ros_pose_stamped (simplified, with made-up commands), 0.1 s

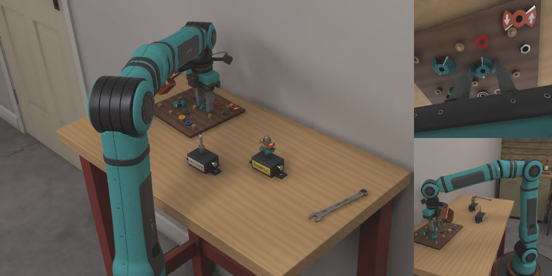R 540 377 22, 0 0 -100, 0 -100 0, 39. Camera -361 -1001 957, 46 71 -54, 81 -59 -8
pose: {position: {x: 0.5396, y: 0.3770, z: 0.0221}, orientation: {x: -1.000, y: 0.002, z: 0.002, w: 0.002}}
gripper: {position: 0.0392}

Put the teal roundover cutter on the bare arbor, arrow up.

pose: {position: {x: 0.5323, y: 0.3666, z: 0.0454}, orientation: {x: -1.000, y: 0.007, z: 0.002, w: 0.001}}
gripper: {position: 0.0003}
